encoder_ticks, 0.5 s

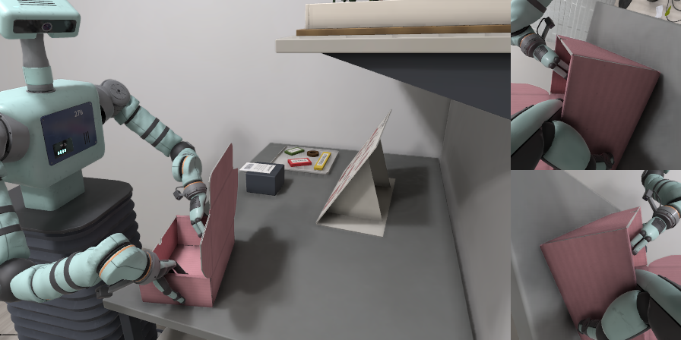R joints 23 18 8 97 91 -109 -61, 503 -226 23, 51 4 -86, -11 99 -2, 4, tips 14 28 104, 19 44 105, 4 45 105. L joints 40 27 -48 106 49 -70 -5, 477 4 29, 52 8 -85, -17 99 -2, 21, tips 13 -26 103, 17 -59 104, 3 -59 104. Torso joints 277. Base. Camera 842 -782 578, -26 88 -39, 96 27 -3
2313,2254,2136,3152,3080,811,1349,4,14,28,104,19,44,105,4,45,105,2504,2358,1507,3260,2605,1254,1993,21,13,-26,103,17,-59,104,3,-59,104,277,0,0,2048

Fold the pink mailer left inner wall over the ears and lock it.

2312,2251,2142,3140,3085,816,1330,0,19,52,93,17,33,100,4,38,101,2505,2358,1505,3250,2605,1255,1989,5,15,-45,95,17,-43,100,4,-51,102,276,0,0,2048
